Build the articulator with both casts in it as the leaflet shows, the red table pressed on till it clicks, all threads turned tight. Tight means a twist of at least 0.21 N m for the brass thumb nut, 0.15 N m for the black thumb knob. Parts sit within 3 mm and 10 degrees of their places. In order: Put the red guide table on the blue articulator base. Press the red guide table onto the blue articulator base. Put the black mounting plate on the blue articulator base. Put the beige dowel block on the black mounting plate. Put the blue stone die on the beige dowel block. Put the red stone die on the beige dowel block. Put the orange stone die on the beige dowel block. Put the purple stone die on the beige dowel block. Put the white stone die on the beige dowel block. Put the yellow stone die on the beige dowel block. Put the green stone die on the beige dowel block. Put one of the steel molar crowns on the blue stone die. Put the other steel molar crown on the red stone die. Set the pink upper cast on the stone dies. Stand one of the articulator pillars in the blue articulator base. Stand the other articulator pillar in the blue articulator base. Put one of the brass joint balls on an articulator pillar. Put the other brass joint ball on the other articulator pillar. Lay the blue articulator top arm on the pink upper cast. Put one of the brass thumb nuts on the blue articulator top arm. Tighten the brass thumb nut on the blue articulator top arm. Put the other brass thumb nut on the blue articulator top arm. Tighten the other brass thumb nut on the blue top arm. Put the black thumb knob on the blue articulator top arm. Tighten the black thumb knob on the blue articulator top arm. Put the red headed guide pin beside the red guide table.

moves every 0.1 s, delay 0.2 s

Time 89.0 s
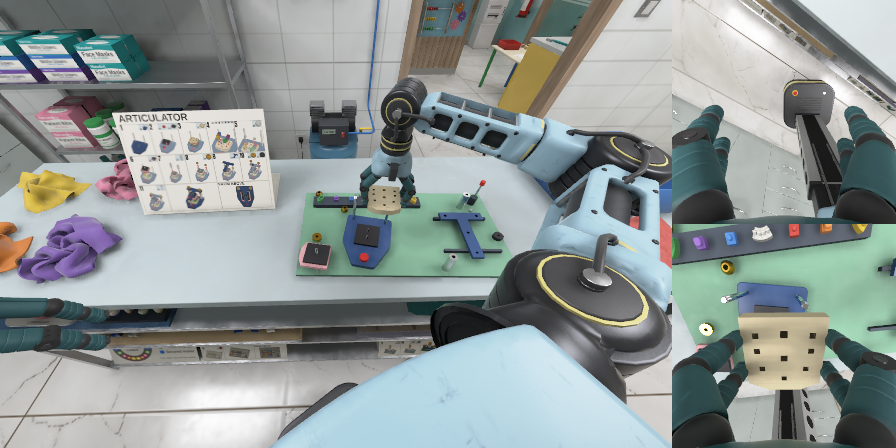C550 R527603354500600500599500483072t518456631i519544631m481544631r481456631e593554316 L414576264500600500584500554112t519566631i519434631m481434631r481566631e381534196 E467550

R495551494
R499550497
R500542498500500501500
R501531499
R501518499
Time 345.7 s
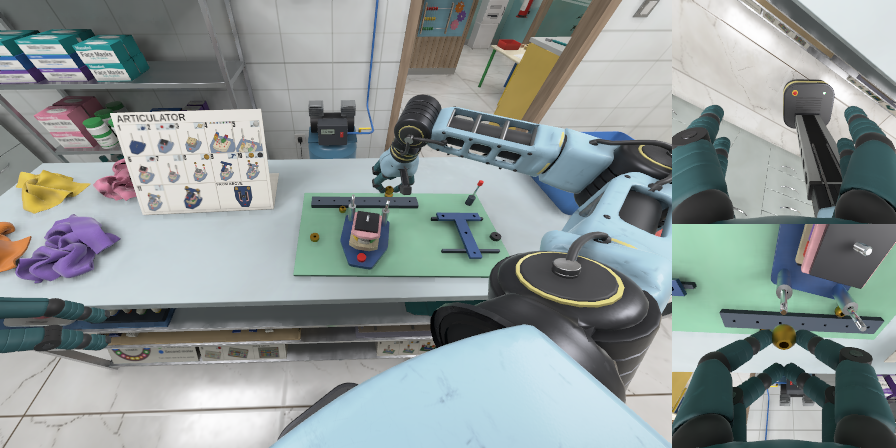C550 R537604372498593536400500495019t519483631i519518631m481507627r481493627e601552308 L414576264500600500584500554112t519566631i519434631m481434631r481566631e381534196 E467550

hold
R500502495
R501505491500500501500
R501508490
R502510492
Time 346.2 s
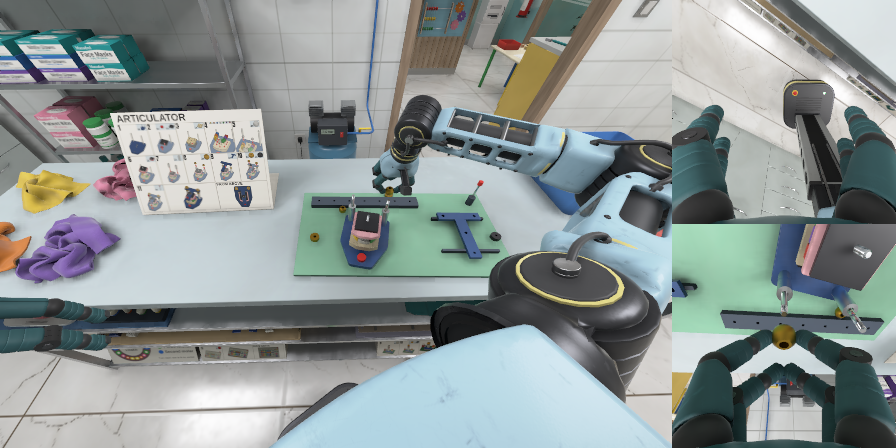C550 R537604371498593536400500495019t519483631i519518631m481507627r481493627e601552308 L414576264500600500584500554112t519566631i519434631m481434631r481566631e381534196 E467550

R501510495
R500509497
hold
R500503499
hold
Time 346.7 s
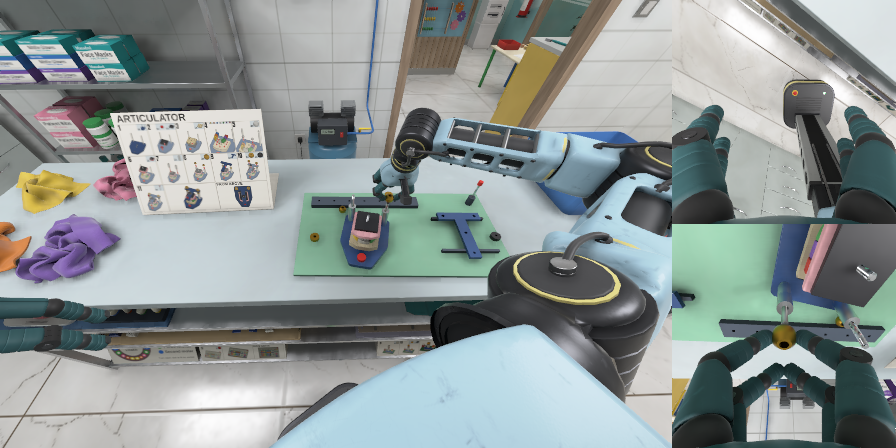C550 R537608369498593536400499495019t519483631i519518631m481507627r481493627e602552307 L414576264500600500584500554112t519566631i519434631m481434631r481566631e381534196 E467550

hold
hold
R500504499
R500511499
R500518499
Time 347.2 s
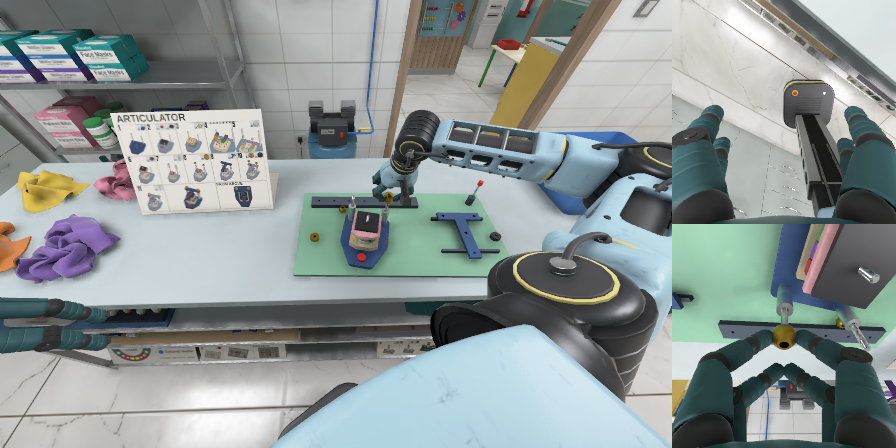C550 R537609369498593536400499495019t519483631i519518631m481507627r481493627e602552307 L414576264500600500584500554112t519566631i519434631m481434631r481566631e381534196 E467550

R500521499
R500519498
R500513498
R501507498
hold
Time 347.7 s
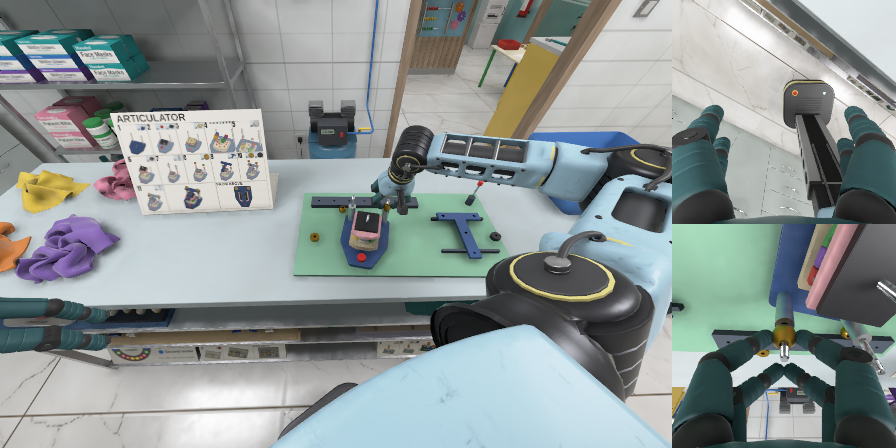C550 R537617369498593536400499495019t519483631i519518631m481507627r481493627e601553308 L414576264500600500584500554112t519566631i519434631m481434631r481566631e381534196 E467550

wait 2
Rt500506498i500489496m500499499
Rt500502499i500496499m500499500r500501500
Rt500499500i500501500m500501500r500499500
Rt500497500i500503500m500503500r500497500
Rt500495500i500505500m500505500r500494500
Rt500494500i500506500m500511502r500489502
Rt500496500i500504500m500512503r500488503
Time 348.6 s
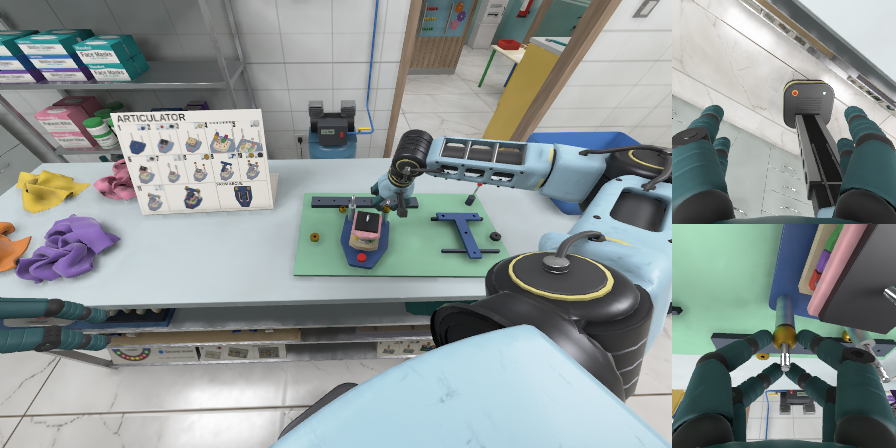C550 R537618369498593536400499495025t519480631i519521631m481509627r481491627e601553308 L414576264500600500584500554112t519566631i519434631m481434631r481566631e381534196 E467550

Ri500501500m500511503r500490503
R500498499i500499500r500493502
R500494499m500504501
R500490499
R500487499
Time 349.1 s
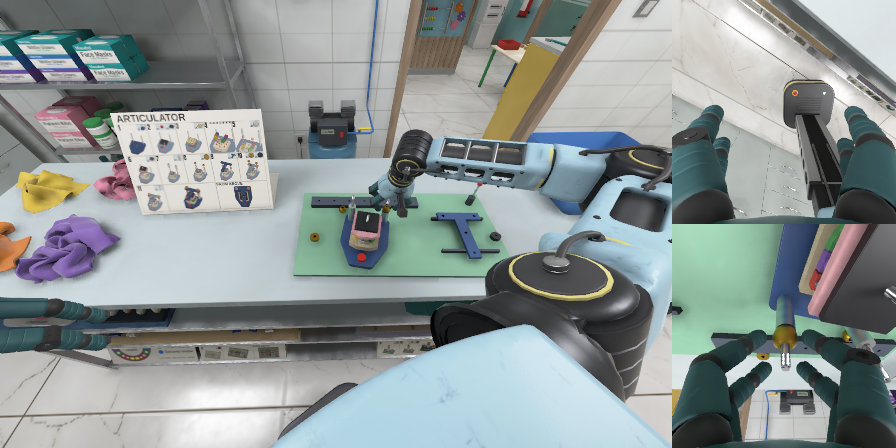C550 R537617369498593536400499495032t519476631i519524631m481522630r481478631e601553308 L414576264500600500584500554112t519566631i519434631m481434631r481566631e381534196 E467550

R500487499
R500490499
Rm500501500
hold
hold
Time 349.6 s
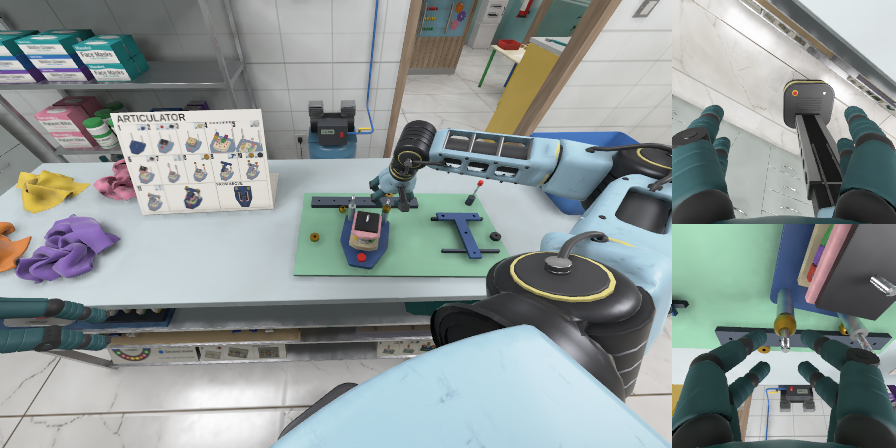C550 R537613369498593536400499495031t519476631i519524631m481523631r481477631e602552307 L414576264500600500584500554112t519566631i519434631m481434631r481566631e381534196 E467550

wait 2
R502499499 B501501500
R504499499 B502503500
R505499499 B502504500
R506499498 B503505500
R509499498 B504506500
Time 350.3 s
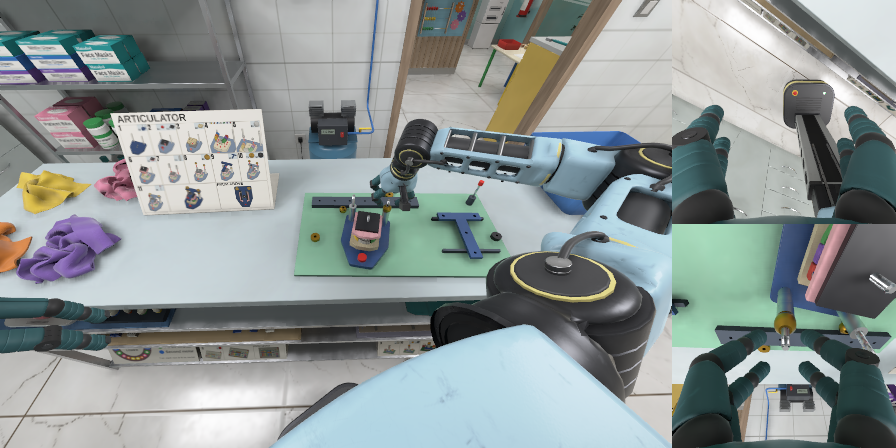C550 R538613369498593536400499495031t519476631i519524631m481523631r481477631e602552307 L414576264500600500584500554112t519566631i519434631m481434631r481566631e381534196 E467550

R511500499 B505508500
R512500499 B506509500
R513499499 B507510500
R515499498e507496490 B507511500
R517499498e507497489 B507511500
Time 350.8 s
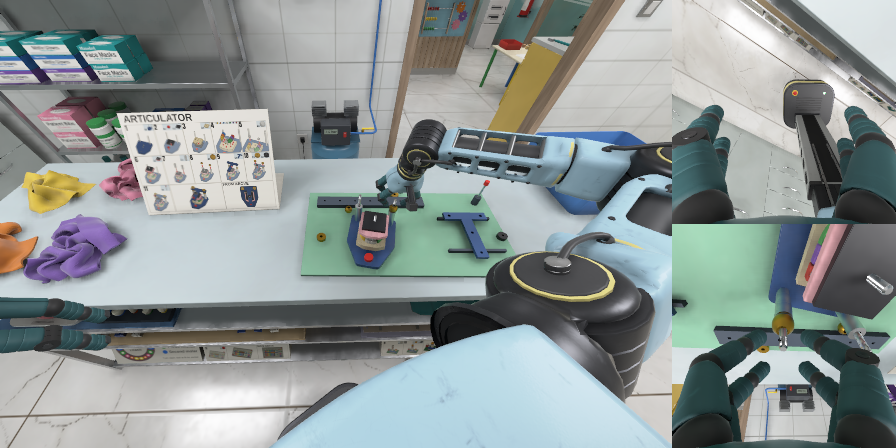C550 R542613369497593536400499495031t519476631i519524631m481523631r481477631e604550304 L414576264500600500584500554112t519566631i519434631m481434631r481566631e381534196 E467550

R518499498 B508512500
R519499499 B508513500
R519500499 B509513500
R519499499 B509514500
R521499499 B509514500
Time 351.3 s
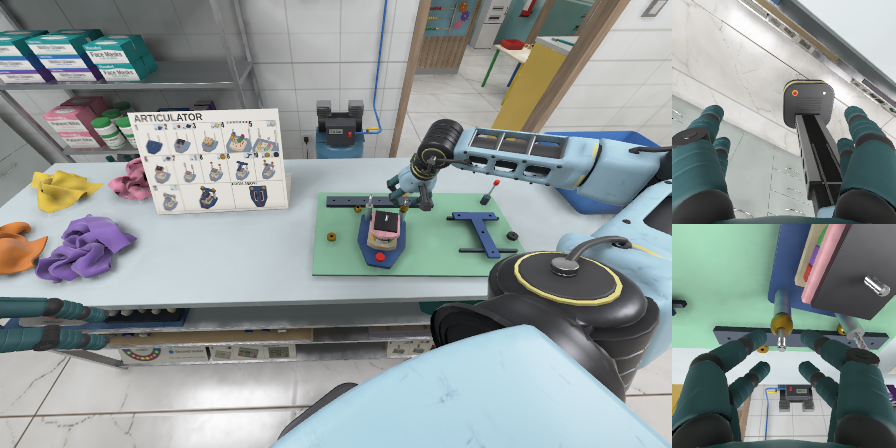C550 R550613369497593536400499495031t519476631i519524631m481523631r481477631e607547298 L414575264500600500584500554112t519566631i519434631m481434631r481566631e381533196 E467550

R521499499 B509514500
R521499498 B509514500
R521499499 B509514500
R520499499 B509513500
R519499499 B508513500
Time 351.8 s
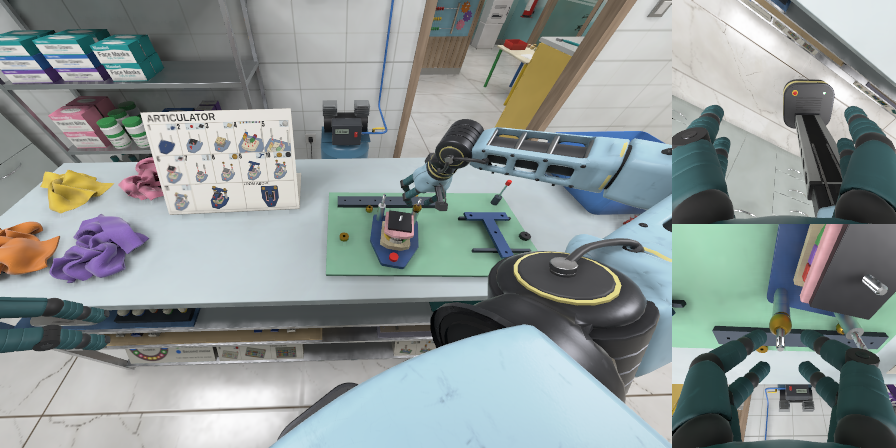C550 R559613369497593536400499495031t519476631i519524631m481523631r481477631e609544293 L414575264500600500584500554112t519566631i519434631m481434631r481566631e381533196 E467550

R519500499 B508512500
R518499498 B508512500
R517499498 B507511500
R515499499 B506510500
R514499499 B506509500
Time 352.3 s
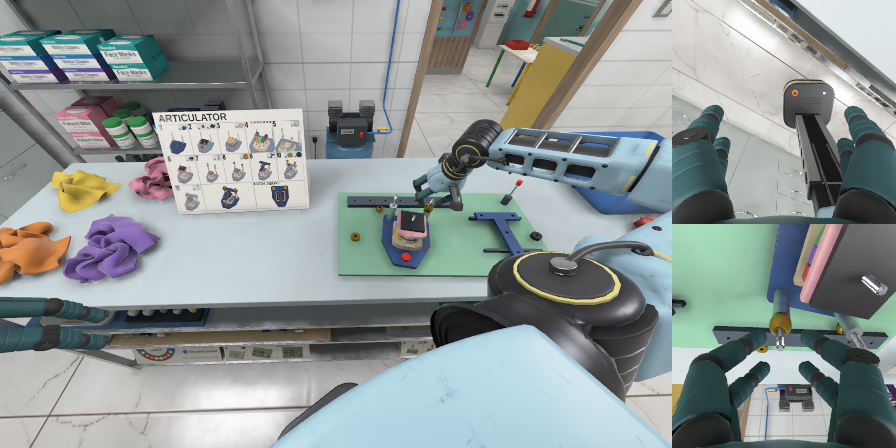C550 R567613369498593536400499495031t519476631i519524631m481523631r481477631e611542288 L414575264500600500584500554112t519566631i519434631m481434631r481566631e381533196 E467550

R513500499 B505508500
R511500499 B504507499
R509500499 B504506500
R507499499 B503504500
R505499499 B502503500
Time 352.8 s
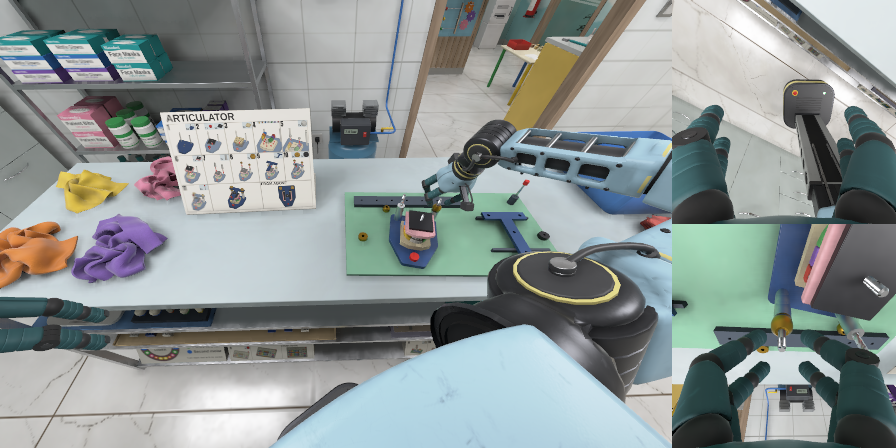C550 R572613369498593536400499495031t519476631i519524631m481523631r481477631e611541286 L414575264500600500584500554112t519566631i519434631m481434631r481566631e381533196 E467550

hold
hold
hold
hold
hold
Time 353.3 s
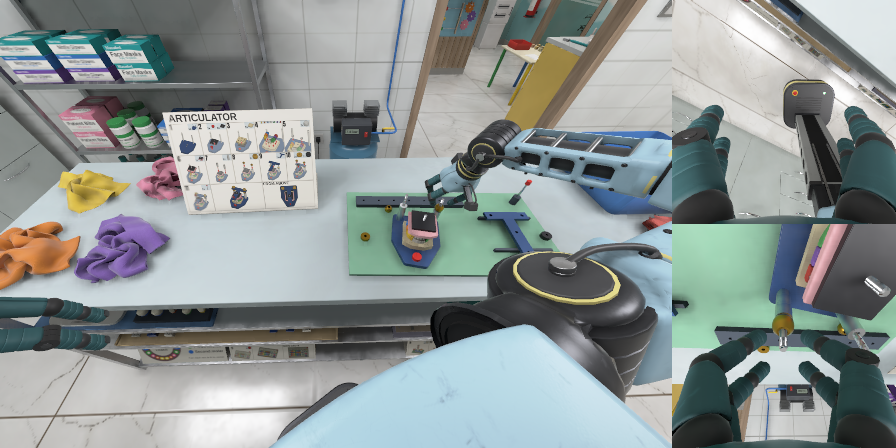C550 R573613369498593536400499495031t519476631i519524631m481523631r481477631e611540285 L414575264500600500584500554112t519566631i519434631m481434631r481566631e381533196 E467550

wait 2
R500498499e500504499 L500504498e500504500
Re500508498 L500508498e500509500
Re501513497 L500514499e500514500
Re501517496 L500517499e500518501
Re501520496 L500521499e500521501
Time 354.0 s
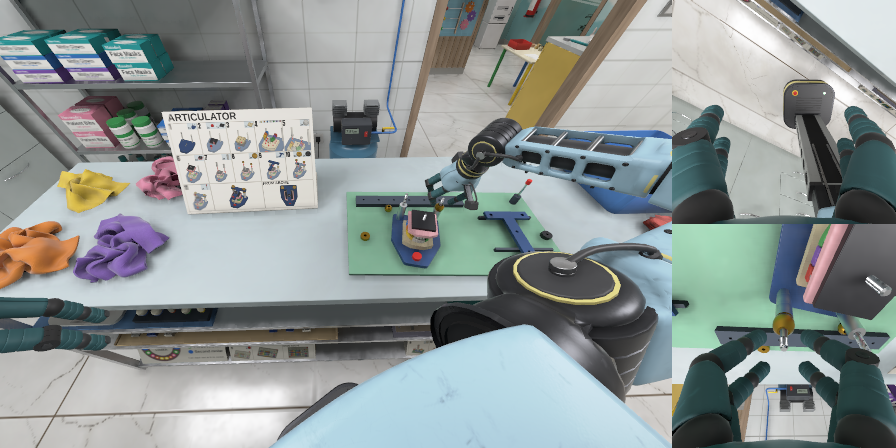C550 R573611369498593536400499495031t519476631i519524631m481523631r481477631e611541284 L414575264500600500584500554112t519566631i519434631m481434631r481566631e381534196 E467550

Re501522496 L500522499e500523500
Re501522496 L500522498e500523500
Re501520497 L500520498e500521500
R500500498e500517498 L500517498e500518500
Re500513499 L500513499e500513500
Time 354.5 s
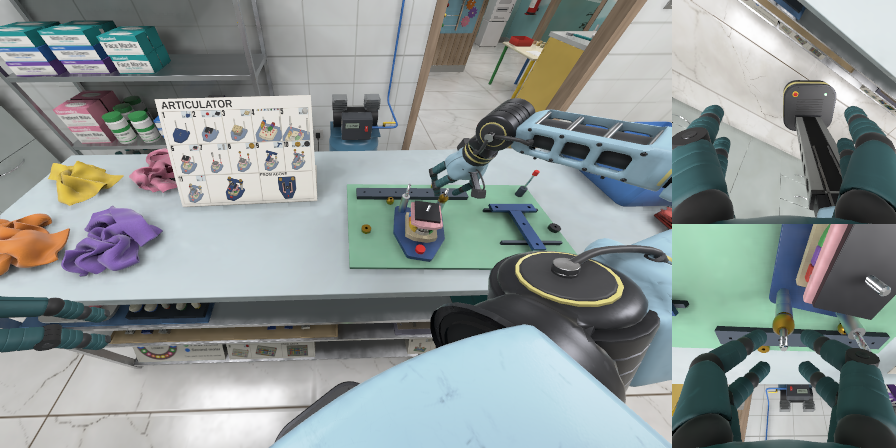C550 R573601369498593536400499495031t519476631i519524631m481523631r481477631e612540283 L414575264500600500584500554112t519566631i519434631m481434631r481566631e381534196 E467550

hold
L500503499
hold
R500500499
hold
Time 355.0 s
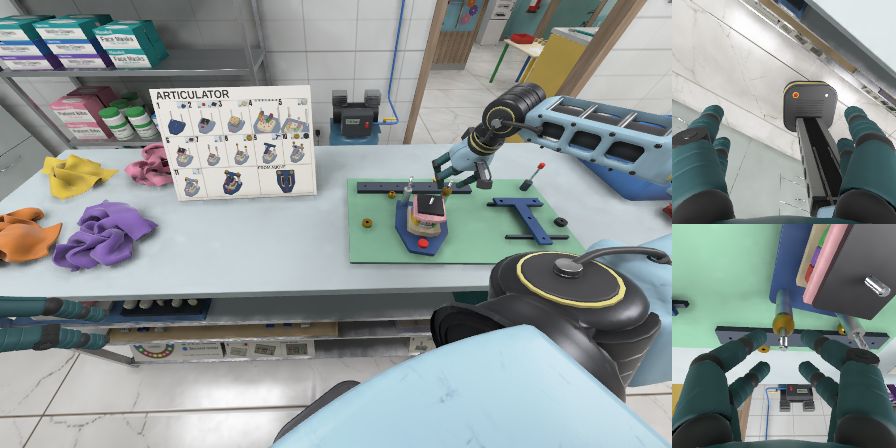C550 R573597369498593536400499495031t519476631i519524631m481523631r481477631e612539282 L414575264500600500584500554112t519566631i519434631m481434631r481566631e381533196 E467550

hold
R500492499500499500500t500498500i500502500m500502500r500497500
R498484499500496500500
R493478501501484500500
R487479503501470500500
R482486505501457500500
R479494506502449501500
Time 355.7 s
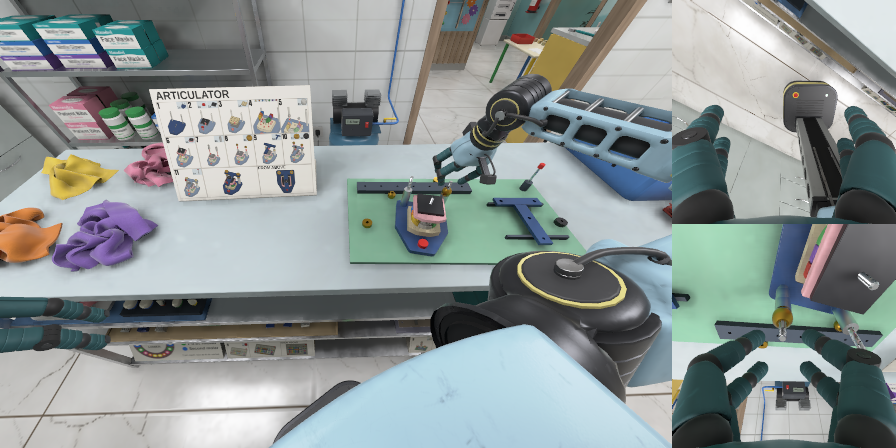C550 R572592369494593536401500484035t519474631i519525631m481525631r481475631e612540282 L414575264500600500584500554112t519566631i519434631m481434631r481566631e381533196 E467550

R478499506502445502500e496515520
R478501506502444502500
R479501505502443502500
R479502504502443502500
R480502503501443502500
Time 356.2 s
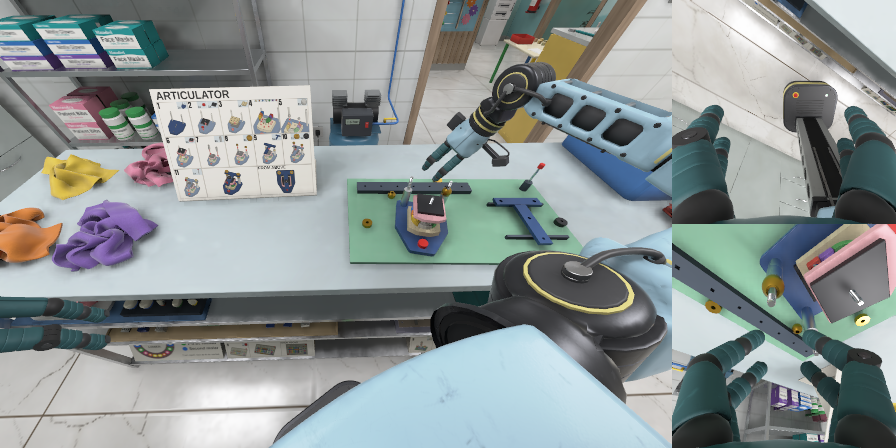C550 R562590372469592522440499420035t519474631i519526631m481525631r481474631e610545291 L414575264500600500584500554112t519566631i519434631m481434631r481566631e381533196 E467550

R481501503501443502500
R482501504501443502500
R482502504501443502500
R483502504500443502500
R484502504500444501500
